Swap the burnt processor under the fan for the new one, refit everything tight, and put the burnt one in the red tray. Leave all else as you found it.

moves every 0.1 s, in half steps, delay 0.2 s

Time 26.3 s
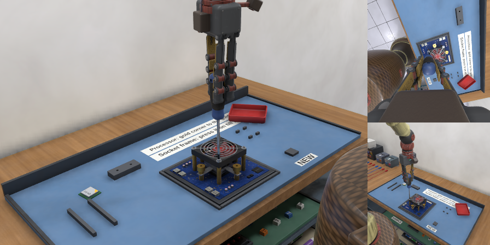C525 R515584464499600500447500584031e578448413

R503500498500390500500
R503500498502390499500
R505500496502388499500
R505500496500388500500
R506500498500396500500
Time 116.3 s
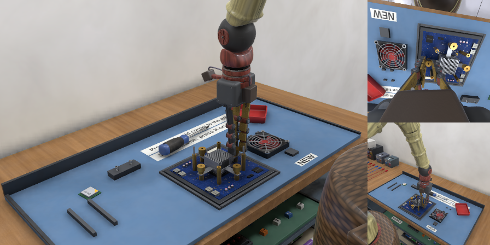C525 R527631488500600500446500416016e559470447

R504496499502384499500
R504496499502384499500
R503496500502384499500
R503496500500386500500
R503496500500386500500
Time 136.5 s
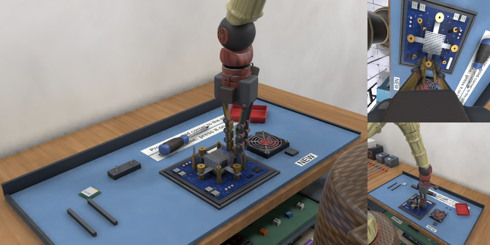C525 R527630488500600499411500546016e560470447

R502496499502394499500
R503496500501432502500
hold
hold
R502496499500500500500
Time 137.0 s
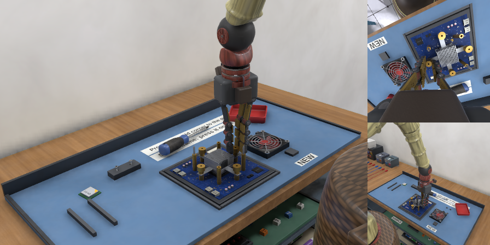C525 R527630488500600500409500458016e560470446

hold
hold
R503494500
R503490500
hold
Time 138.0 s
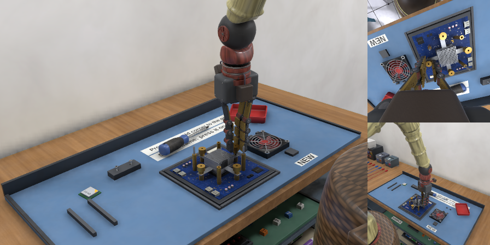C525 R527629488500600500410500457016e560470446

R503442500500578500500
R501444514500592500500
R501464527498594501500
R500482548498600501500
R500494566500606500500
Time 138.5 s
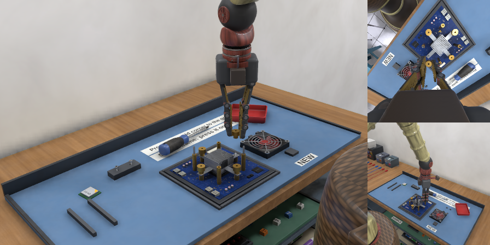C525 R527618491500600500402500519016e565464441

R501498573500610500500
R501498573500612500500
R501496570500612500500
R501502563500610500500
R501516550503610500500
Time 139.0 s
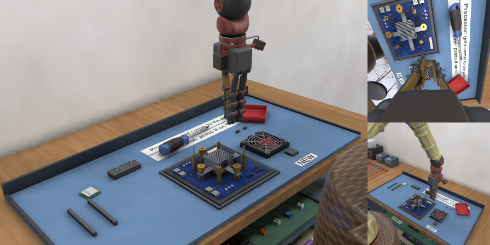C525 R526618508500600499454501589016e564468449

R501534534503612500500
R502554516501612502500
R502562506501610502500
R503562500500600500500
R502552499500584500500
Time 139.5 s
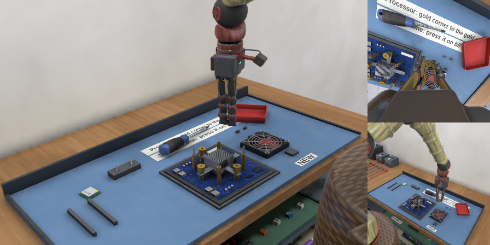C525 R526627518500600500551500586016e561475459

R503536498501550502500
R503520498501518502500
R503506498
hold
hold
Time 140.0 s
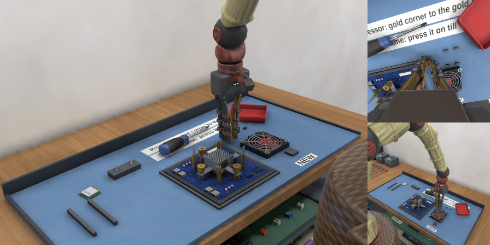C525 R526638518500600500586500551016e558483464

R502498499500500500511
hold
hold
hold
hold
hold
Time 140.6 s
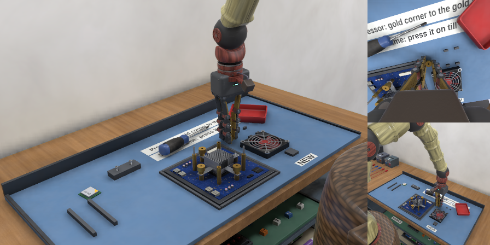C525 R526638518500600500586500551016e557483465

Re492500519
R503496500
hold
hold
hold
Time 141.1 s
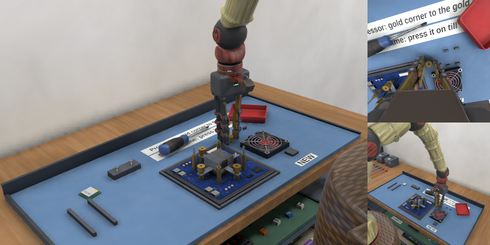C525 R526638518500600500586500551027e557483465

R502486499
R502470499500506500500
R503444500501536502500
R503426498498568501500
R503426488498582501500
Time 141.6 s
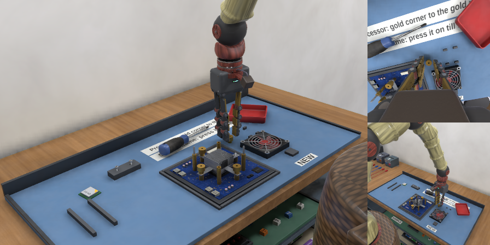C525 R526634518500600500588500547027e558481464

R502440476498584501500
R502464450500590500500
R503482426500596500500
R503494406498604501500
R501494400498608501500
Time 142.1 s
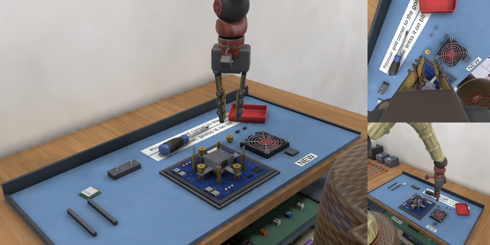C525 R526620508500600501593500464027e562469452

R501498398498610501500
R501498398498608501500
R503498399497608502500
R502496405497604502500
R503502419498592501500
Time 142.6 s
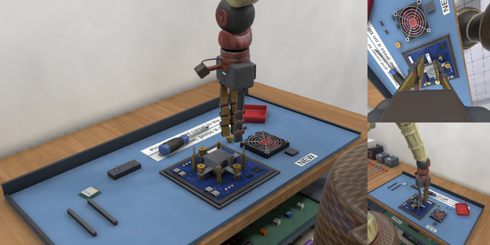C525 R526620484500600501531501405027e563463440

R502510440497576500500
R503526468497566502500
R501540489498560501500
R505544496498540501500
R502536499
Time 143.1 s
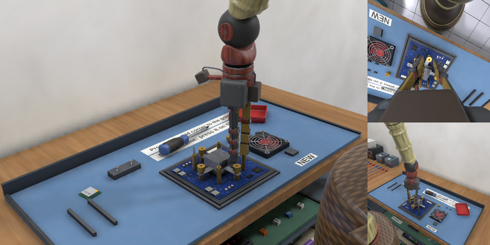C525 R526624468500600501458500409027e562462432

R503520498
hold
hold
R503496500500500500481
hold
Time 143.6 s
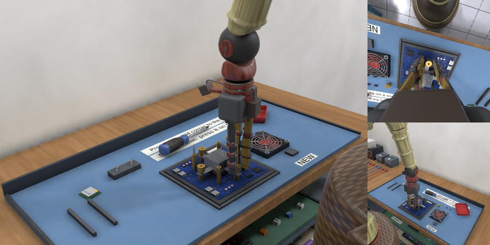C525 R526631468500600500447500415027e558466436

hold
R502498499
hold
hold
hold
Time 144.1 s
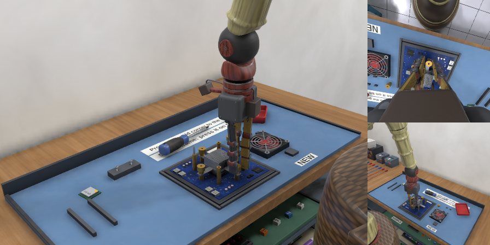C525 R525631468500600500447500415018e558466437

hold
hold
hold
hold
hold
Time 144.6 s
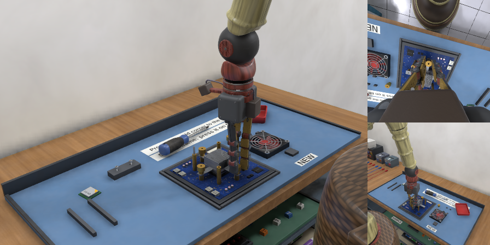C525 R525631468500600500447500415016e558466437

R504496499500454500500
R504496499502408499500
R504496499502388499500
R504496499502386499500
R503496500500386500500
R503496500500384500500
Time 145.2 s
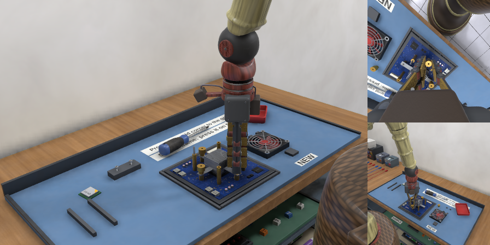C525 R526631468500600500497500400016e558466437

R503496500502384499500
R503496500502386499500
R503496500501386502500
R503496500501386502500
R503496500502386499500
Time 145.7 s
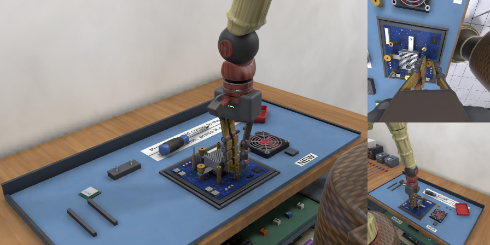C525 R526631468500600500585500448016e558466437

R503496500502386499500
R503496500500386500500
R503496500500386500500
R503496500500386500500
R503496500502386499500
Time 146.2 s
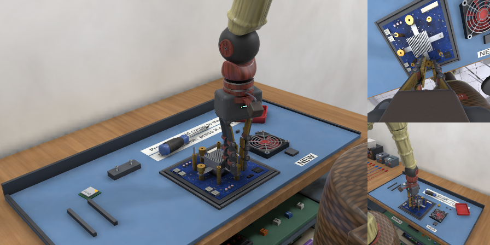C525 R526631468500600500588500547016e558466437

R503496500503384500500
R503496500501384502500
R502496499500386500500
R502496499502386499500
R502496499502386499500
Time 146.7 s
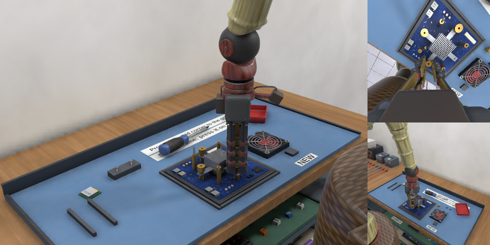C525 R526631468500600500493500600016e558467437

R502496499502386499500
R502496499503386500500
R502496499501386502500
R502496499500386500500
R502496499500386500510
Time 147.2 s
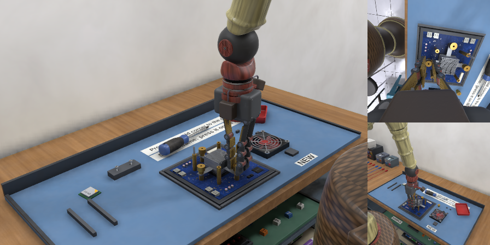C525 R526631468500600500410500544016e558467437

R502496499500386500508
R502496499500392500500
R503496500501432502500
R503496500501474502500
hold
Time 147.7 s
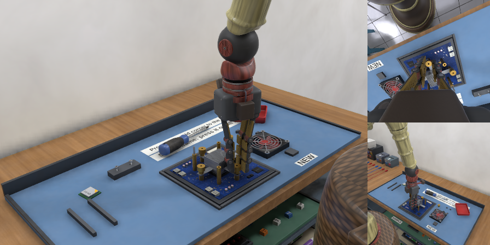C525 R525631468500600500414500449020e558466436

hold
hold
hold
R502498499500546500500
R502498499500594500500
R502496499500614500500
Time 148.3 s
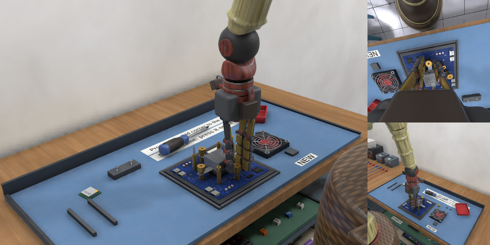C525 R525631468500600500415500448024e558466436

R503496500500614500500
R503496500498614501500
R504498499498614501500
R504498499500614500500
R503496500500614500500
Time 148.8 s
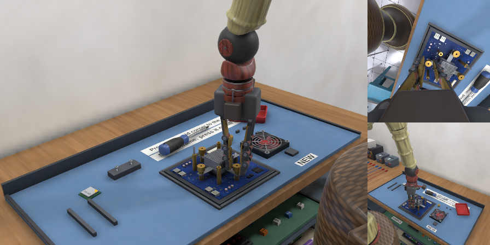C525 R525631468500600500411500546024e558467436

R502496499500614500500
R503496500498614501500
R504498499498614501500
R504498499500614500500
R503498498500614500500
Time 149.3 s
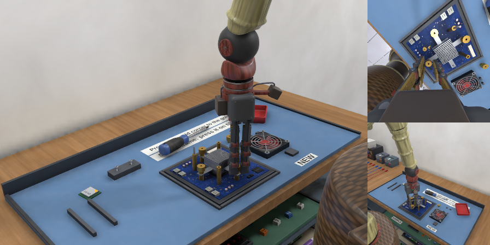C525 R526631468500600500505500600024e558466437

R502496499500614500500
R503496500498614501500
R503496500500614503500
R503496498500614500500
R503496498500614500500
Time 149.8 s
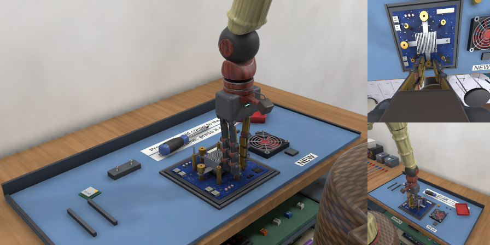C525 R526631468500600500584500555024e558466437

R502498499500614500500
R503498498498614501500
R503498498498614501500
R502496499500616500500
R502496499500614500500
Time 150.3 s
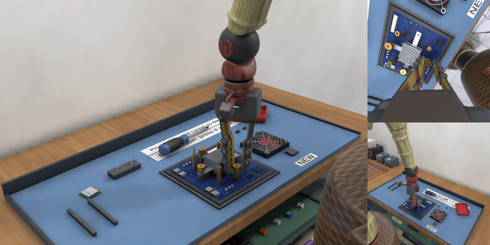C525 R526631468500600500590500455024e558466436

R502496499501614502500
R502498499501614502500
R502498499498614501484
R502496499498614501500
R501496502500606500500
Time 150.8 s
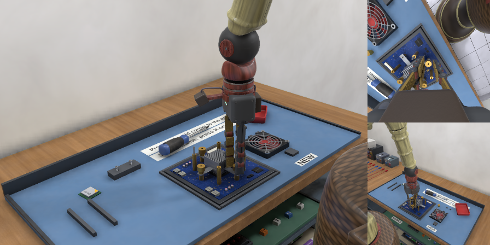C525 R526631468500600500506500400024e558466436

R501496502500568500500
R502498499500526500500
hold
hold
hold
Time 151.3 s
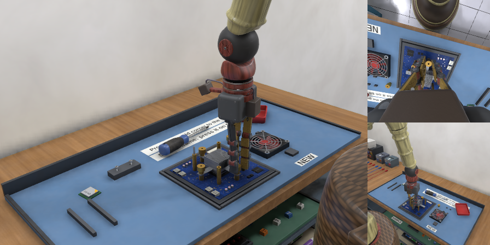C525 R526631468500600500447500415017e558466436

hold
R503498500501454502500
R503498500501408502500
R503498500500388500500
R503496500502386499500
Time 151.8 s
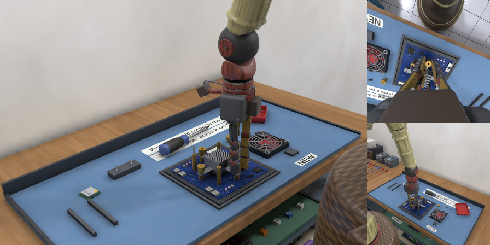C525 R526631468500600500467500405016e558466436

R503498500502386499500
R503498500500386500500
R503498500501386502500
R503498500501386502500
R503498500500386500500
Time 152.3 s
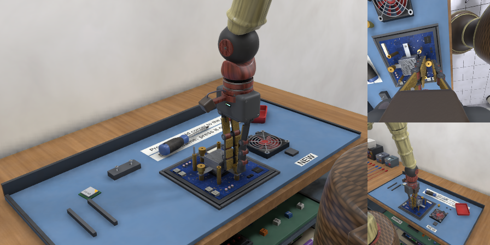C525 R526631468500600500572500431016e558466436

R503498500502384499500
R503496500503384500500
R503496500500386500500
R503498500500386500500
R503498500500386500500
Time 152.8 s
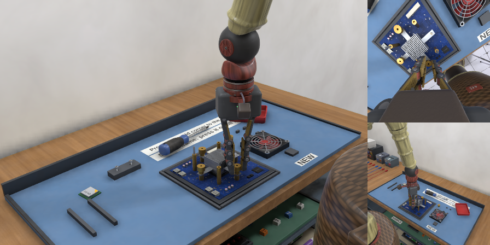C525 R526631468500600500598500518016e558466436

R503496500502386499500
R503496500503386500500
R503496500503386500500
R502498499502386499500
R502498499502386499500
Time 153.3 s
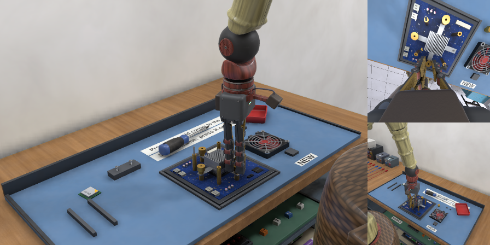C525 R526630468500600500534500594016e558466436

R502498499502384499500
R503498500500384500500
R503498500501386502500
R503498500501386502500
R503498500503386500500
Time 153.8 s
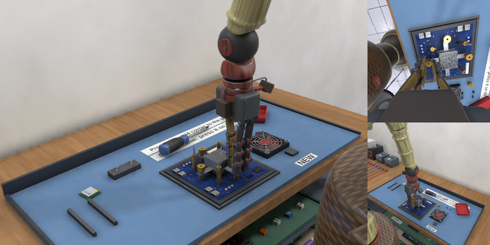C525 R525630468500600499435501576016e558467436

R503498500503386500500
R503496500503386500510
R503498500500386500508
R503498500500394500500
R503498500503432500500
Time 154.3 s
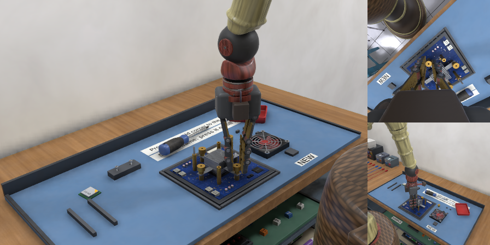C525 R525630468500600500402500483016e558467436

R503498500503474500500
R503496498
hold
hold
hold
R502498499498546501500
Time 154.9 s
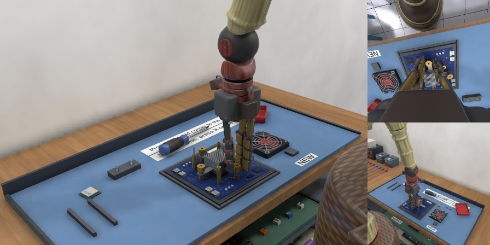C525 R526630468500600500416500445024e558466436

R502498499498592501500
R502496499500614500500
R503496500500614500500
R503496500500614500500
R503498500500614500500
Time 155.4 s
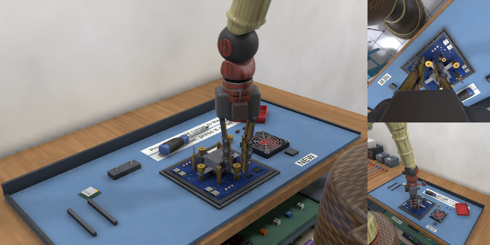C525 R525630468500600500400500506024e558467436

R503498500500614500500
R504498499500614503500
R504496499500614503500
R504496499500614500500
R503496500500614500500
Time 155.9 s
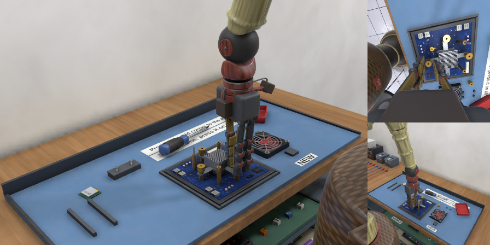C525 R526631468500600500455500589024e558467436

R502498499498614501500
R502496499498614501500
R504496499498614501500
R504496499500614500500
R503498498500614500500
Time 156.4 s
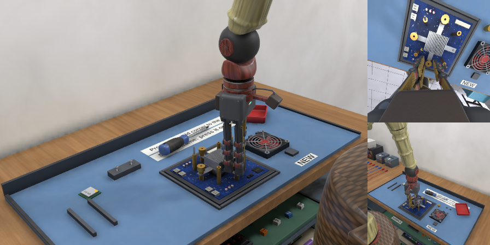C525 R526630468500600500554500584024e559466436

R502498499500614500500
R502498499498616501500
R502496499498616501500
R503496498498614501500
R503496498500614500500
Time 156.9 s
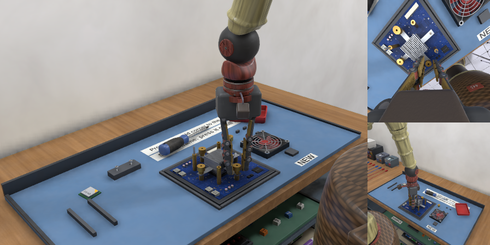C525 R526631468500600500599500484024e558466436

R502496499500614500500
R502498499500614500500
R502498499501614502500
R502498499501614502500
R502496499498614501484
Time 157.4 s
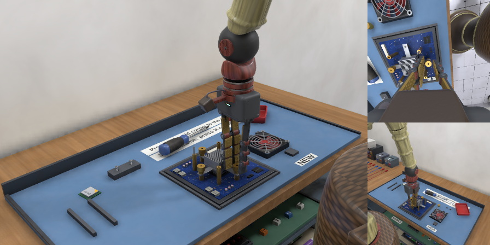C525 R526631468500600500536500407024e558466436

R503496500498614501500
R501496502500606500500
R503498500500568500500
R502498499
hold
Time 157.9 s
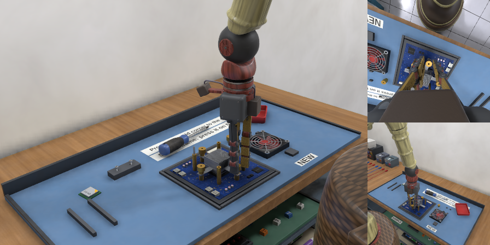C525 R526630468500600500449500414019e558466436

R503496500
hold
hold
R503496500500454500500
R503496500503408500500
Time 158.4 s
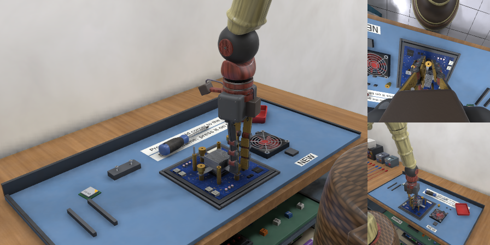C525 R526631468500600500448500415016e558466436

R503496500503388500500
R503496500502386499500
R503496500500386500500
R503496500500386500500
R503496500500386500500
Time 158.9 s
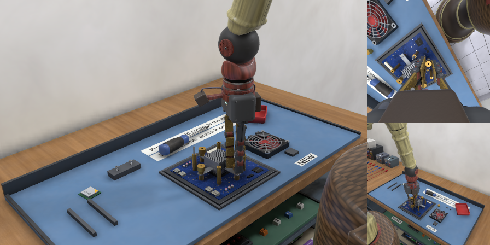C525 R526631468500600500528500404016e558466436

R503496500503386500500
R503496500503386500500
R503496500500384500500
R503496500500386500500
R503496500502386499500
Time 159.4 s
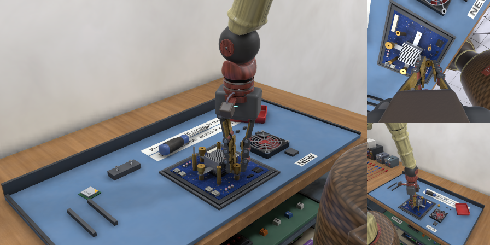C525 R526630468500600500597500476016e558466436

R502496499502386499500
R502496499500386500500
R502496499500386500500
R502496499502384499500
R502496499502384499500
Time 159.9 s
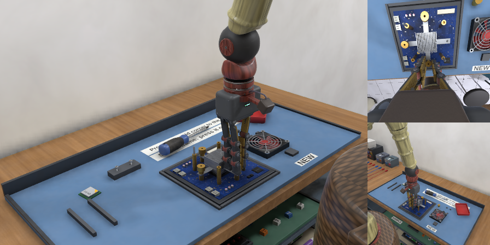C525 R526630468500600500561500579016e558466436

R502496499502386499500
R502496499500386500500
R502496499500386500500
R502496499501386502500
R503496498501386502500
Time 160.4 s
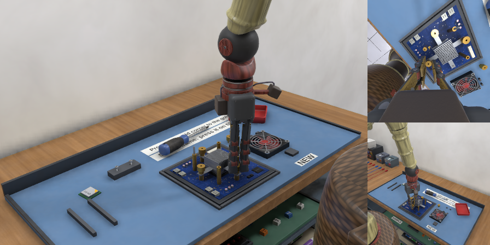C525 R525630468500600500472500596016e558466436

R503496498502386499500
R504496499502386499500
R504496499500386500500
R504496499500386500510
R504496499500386500508
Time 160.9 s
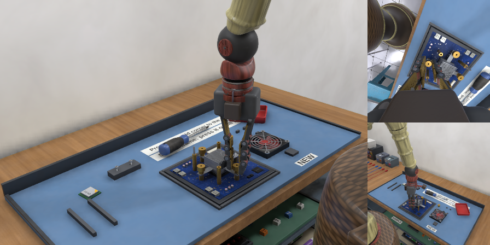C525 R525630468500600500403500524016e558466436

R504496499500394500500
R503496500500432500500
R503496500500474500500
hold
hold
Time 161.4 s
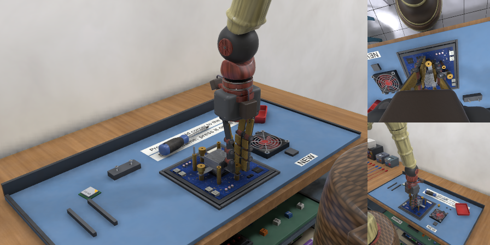C525 R525630468500600500416500445020e558466436

hold
hold
R502498499501546502500
R502498499501592502500
R503496498500612500500
R503496500498614501500
